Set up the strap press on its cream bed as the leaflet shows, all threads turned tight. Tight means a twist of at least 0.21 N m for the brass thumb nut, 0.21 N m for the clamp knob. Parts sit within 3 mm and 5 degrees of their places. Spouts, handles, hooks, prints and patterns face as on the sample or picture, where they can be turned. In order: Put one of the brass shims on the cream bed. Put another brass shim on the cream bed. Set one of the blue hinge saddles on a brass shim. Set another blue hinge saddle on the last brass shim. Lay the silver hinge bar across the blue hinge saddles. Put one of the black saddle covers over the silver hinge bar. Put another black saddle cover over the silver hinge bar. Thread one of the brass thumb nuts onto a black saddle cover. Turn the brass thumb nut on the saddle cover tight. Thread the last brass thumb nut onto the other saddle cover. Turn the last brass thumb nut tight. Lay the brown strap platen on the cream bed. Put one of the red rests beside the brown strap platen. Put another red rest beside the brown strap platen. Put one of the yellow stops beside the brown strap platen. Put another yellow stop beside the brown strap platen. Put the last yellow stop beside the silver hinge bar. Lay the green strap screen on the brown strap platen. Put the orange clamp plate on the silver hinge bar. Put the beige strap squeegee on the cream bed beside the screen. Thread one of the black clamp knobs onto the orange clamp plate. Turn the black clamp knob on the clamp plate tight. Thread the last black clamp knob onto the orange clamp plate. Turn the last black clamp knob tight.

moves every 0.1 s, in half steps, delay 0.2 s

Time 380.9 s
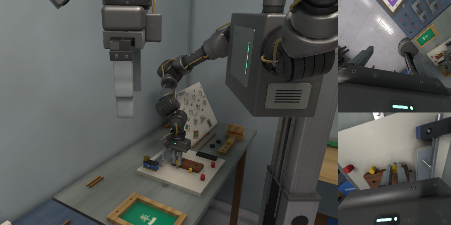C521 R511665516500600500414500551015e502570572 L486532343500600500498500600110e549453338

R500508502
hold
R500504500
R500504500
R500506500
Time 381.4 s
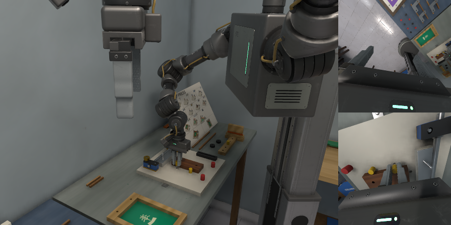C521 R511666516500600500414500551015e502571572 L486532343500600500498500600110e549453338

R500508500
R500508500
hold
hold
